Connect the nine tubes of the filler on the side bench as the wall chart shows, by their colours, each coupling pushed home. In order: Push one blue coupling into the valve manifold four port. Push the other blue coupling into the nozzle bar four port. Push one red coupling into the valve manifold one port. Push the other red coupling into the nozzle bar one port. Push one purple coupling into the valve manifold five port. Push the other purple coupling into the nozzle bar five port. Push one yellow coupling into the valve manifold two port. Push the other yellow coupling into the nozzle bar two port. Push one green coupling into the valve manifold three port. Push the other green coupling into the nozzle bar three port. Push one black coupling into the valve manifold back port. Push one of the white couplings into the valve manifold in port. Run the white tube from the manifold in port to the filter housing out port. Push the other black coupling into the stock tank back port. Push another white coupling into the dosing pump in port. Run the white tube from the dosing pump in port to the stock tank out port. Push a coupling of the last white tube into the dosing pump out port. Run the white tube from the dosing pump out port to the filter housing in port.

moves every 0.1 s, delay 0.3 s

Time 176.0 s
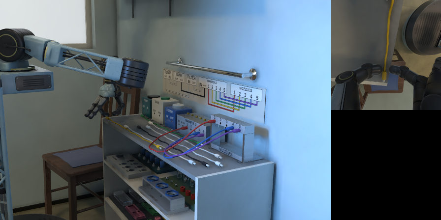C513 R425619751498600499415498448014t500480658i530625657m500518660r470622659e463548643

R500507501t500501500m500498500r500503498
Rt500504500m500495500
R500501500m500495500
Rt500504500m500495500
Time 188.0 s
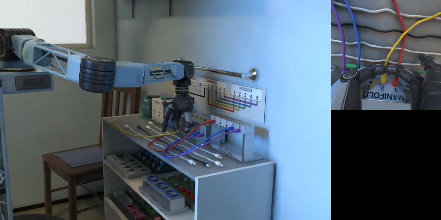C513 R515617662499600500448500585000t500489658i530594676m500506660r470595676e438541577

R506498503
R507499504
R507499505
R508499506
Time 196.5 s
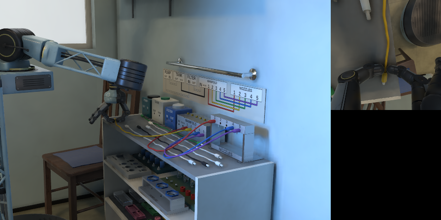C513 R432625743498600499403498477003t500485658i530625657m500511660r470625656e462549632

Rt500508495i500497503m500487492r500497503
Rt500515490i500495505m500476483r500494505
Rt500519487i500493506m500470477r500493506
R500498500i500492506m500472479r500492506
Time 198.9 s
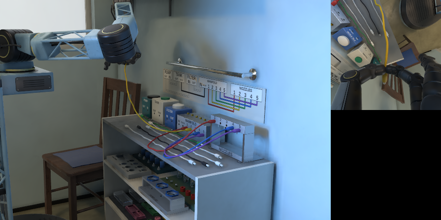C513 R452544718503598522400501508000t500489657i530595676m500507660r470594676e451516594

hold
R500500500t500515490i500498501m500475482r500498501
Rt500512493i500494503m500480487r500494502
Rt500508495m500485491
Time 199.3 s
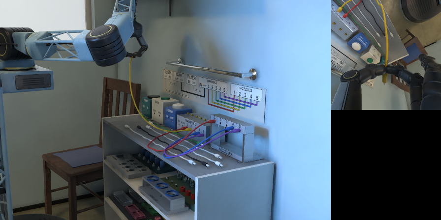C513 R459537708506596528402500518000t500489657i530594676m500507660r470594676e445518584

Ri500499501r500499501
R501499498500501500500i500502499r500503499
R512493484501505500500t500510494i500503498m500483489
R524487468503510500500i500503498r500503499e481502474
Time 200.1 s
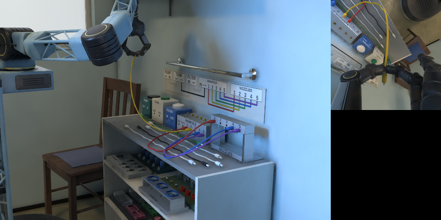C513 R464534701508595530403500526000t500489658i530592677m500507660r470593677e441517578

R531493455502512498500t500516489m500474480e475503476
R532494455502512499500t500517488m500473479e478505480
R531495454501512499500t500518487m500471477e480503483
R531497454500511500500e482501485
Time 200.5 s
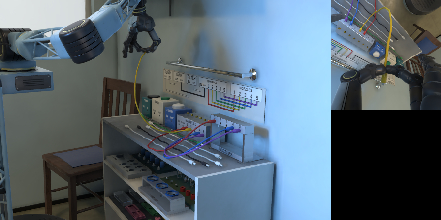C513 R478529681516594531410500543000t500489658i530594676m500507660r470594677e427514563

R530502455499510501500e485501488
R530507456499509501500e488503491
R530514457498508501500e491507493
R529520459497508502500
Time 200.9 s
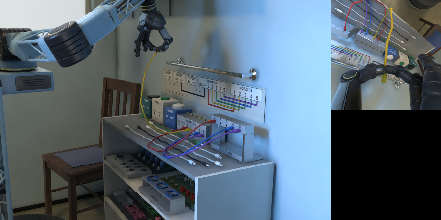C513 R491527660521593531419499558000t500489658i530594676m500507660r470594677e418516556

R528526462496507502500
R526530463495507502500e496508497
R526532464495507502500e498509498
R525535466496506503500e500509500
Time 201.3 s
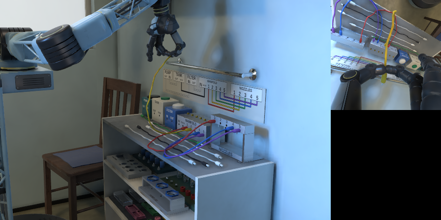C513 R504532641522594526427498568000t500489658i530594676m500507661r470594677e413518552

R524538469495506504500
R523541472494507504500
R521544477494507505500e509510507
R518548481493507507500e517511513
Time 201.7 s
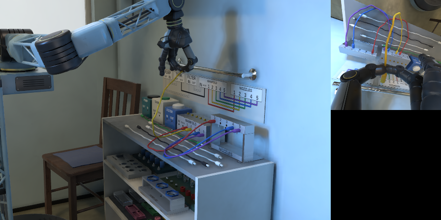C513 R515547625519596519434498575000t500489658i530594676m500507661r470594677e412522552

R516552487492507509500t500520486e520509516
R515553491491506510500e524508520
R516552494493504507500e523512520
R519551498496502504500e518518518
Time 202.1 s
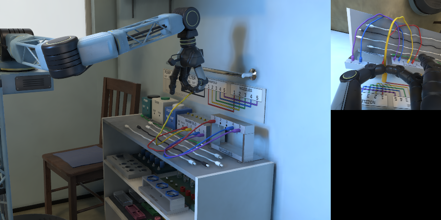C513 R524566613512599510442499581000t500487659i530594676m500507661r470594677e417526555

R518540501
R516526504498500500500
R509512505
hold
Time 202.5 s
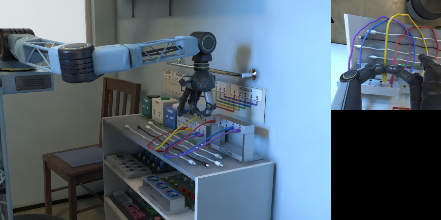C513 R531589609500600501447499585000t500487659i530594676m500507661r470594677e426532563

R500500501
R500499501500500499500
R500500501
hold
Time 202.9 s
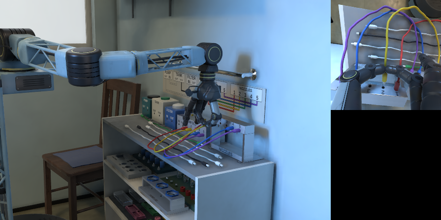C513 R535596610499600500447500585000t500487659i530594676m500507661r470594677e429534566

hold
hold
R502499501
R504499502
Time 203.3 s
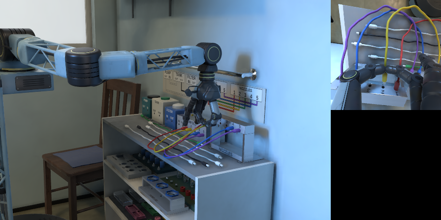C513 R535596610500600500447500585000t500487659i530594676m500507661r470594677e429534566

R505499503
R505500503
R505500502
R505499502
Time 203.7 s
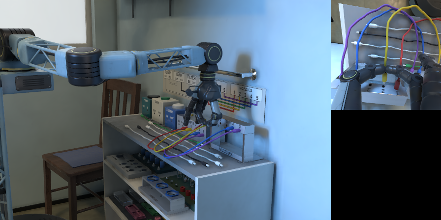C513 R536596610500600500447500585000t500487659i530594676m500507661r470594677e430534567

R503500502
R502501501
R502502501
R502502501
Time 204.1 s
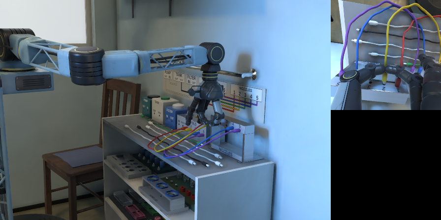C513 R538596611500600500447500585000t500487659i530594676m500507661r470594677e432533569

R501502502
R501501502
R502501502
R503501502
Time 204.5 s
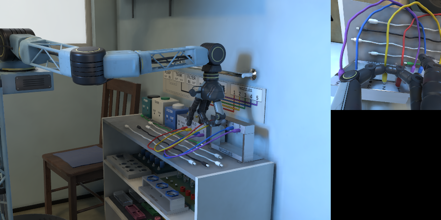C513 R539596612500600500447500585000t500487659i530594676m500507661r470594677e432534569

R503500503
R502499503
R502498503
R503498503
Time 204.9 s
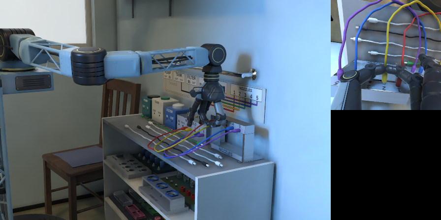C513 R540597612500600500447500585000t500487659i530594676m500507661r470594677e433534570

R504498504
R505498505
R505498505
R506499505t500520486m500471478
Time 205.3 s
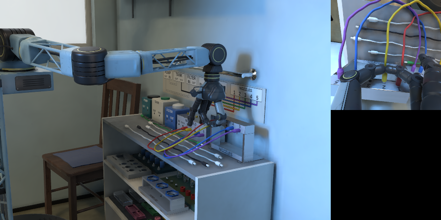C513 R540597612500600500447500585000t500487659i530594676m500507661r470594677e433533570

R507499505t500517488i500502499m500474481r500502499
R507499506t500515489i500504498m500477484r500504498
R508498507t500513491i500506497m500480487r500506497
R507499507t500512492i500507496m500483489r500507496
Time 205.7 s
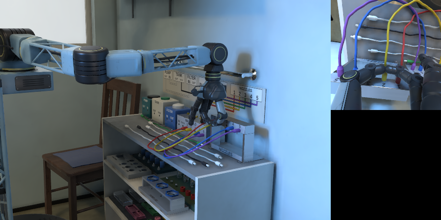C513 R541596613500600500447500585000t500487659i530594676m500507661r470594677e434533572

R508499507t500509494i500508496m500486492r500508496
R509499507t500507495i500509495m500490494r500509495
R501501501500500500500t500506496i500509495m500492495r500509494
R500501501i500509495r500509494
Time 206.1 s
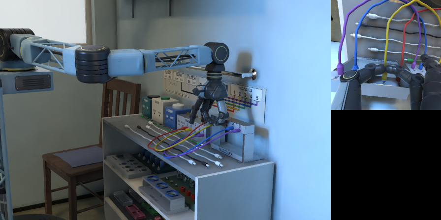C513 R543596614500600500448500585000t500487660i530600674m500508662r470600674e436533573

Ri500507495r500507495
Ri500504497m500491495r500505497
R503499502i500503498r500503498
hold
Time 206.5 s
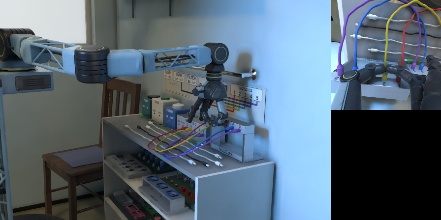C513 R542596614500600500448500585000t500487660i530612667m500509662r470611667e435532573

Ri500501499r500501499
Ri500503498m500490495
R500500501t500507496m500489495r500499500
R497499500i500504497m500488494r500499501
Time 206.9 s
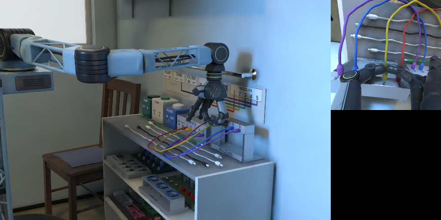C513 R542596614500600500448500585000t500487660i530617664m500509662r470616664e435532573

R497499500t500508495i500502498m500488493r500498501
R499500500m500487493r500498502
Rt500509494m500486492
Ri500497502r500498502
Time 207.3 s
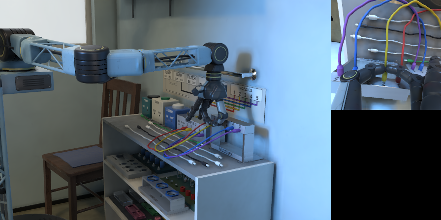C513 R542596614500600500448500585000t500487660i530617663m500509662r470615664e435532572

Rt500510494i500495504m500485491
Rt500510493i500494504m500484490r500498501
Rt500511493r500498501
Ri500497502m500483490r500498501
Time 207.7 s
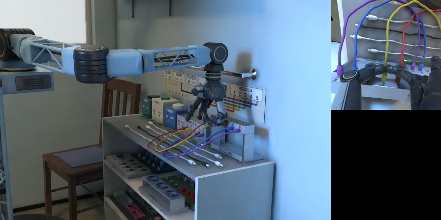C513 R541596614500600500447500585000t500487660i530618663m500509662r470614666e435532572

R499500500t500512492i500498502m500482489r500498501
Ri500497502r500498501
Rm500481488r500498501
Rt500513491m500480487
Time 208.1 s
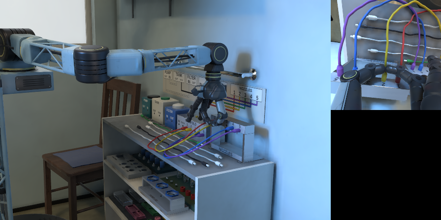C513 R541596614500600500447500585000t500487660i530611667m500508662r470610668e434532572

Rt500512492m500481488
Rt500507494i500505496m500489492r500505497
Rt500498497i500512491m500502497r500513491
Rt500493498i500514490m500509498r500515489
Rt500493499m500510499r500511491
R500499501i500506495
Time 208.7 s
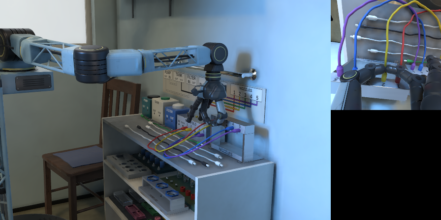C513 R541596614500600500447500585000t500487659i530611667m500509661r470611667e434532572

Rt500498500i500502498m500503501r500502498
R500500501
R500500501i500502498
Ri500503497m500499500e500490499
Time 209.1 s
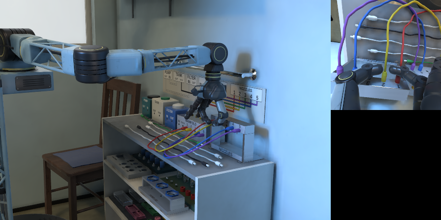C513 R541596614500600500448500585014t500480658i530624658m500518660r470624657e434532572

Re500478498
Re500473498
R500500500501499500500e500472498
hold
hold
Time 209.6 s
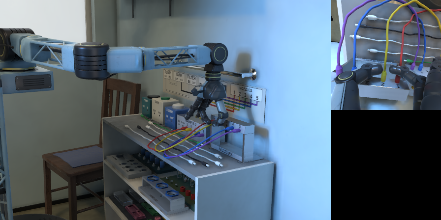C513 R541596614500600499447500585014t500480658i530622659m500518660r470624657e435528571

R499499499
hold
hold
Re505434512
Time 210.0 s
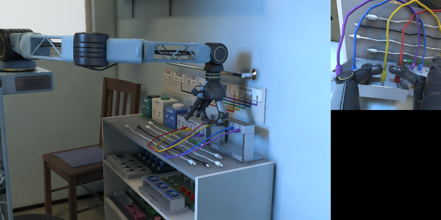C513 R541596614500600500447500585014t500480658i530622659m500517660r470624657e435521571

Re505422515
Re504431516
Rm500501500e503455514
Re501473510
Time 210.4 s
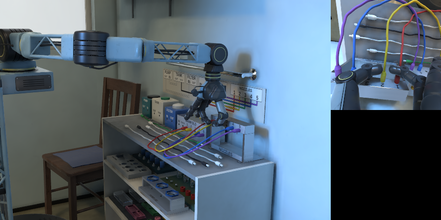C513 R541597614500600500446499584014t500480658i530622659m500517660r470624657e435516572

Re502477511
R500499501e503478512
Re503481512
Re503481513
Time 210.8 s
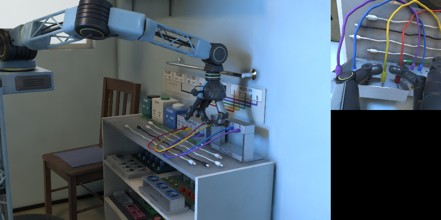C513 R541596614500600500447500585014t500480658i530622659m500518660r470624657e437494578

Re503481514
R500499501e503481515
Re503481516
Re504483516
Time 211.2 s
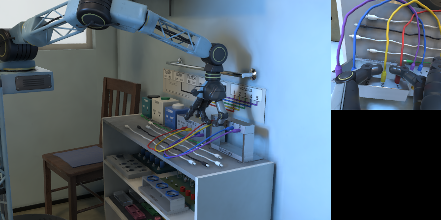C513 R541596614500600500447500585014t500480658i530622659m500518660r470624657e438485583

Re503485515
Re503486516
R499498500e503485516
R498488500e498484510
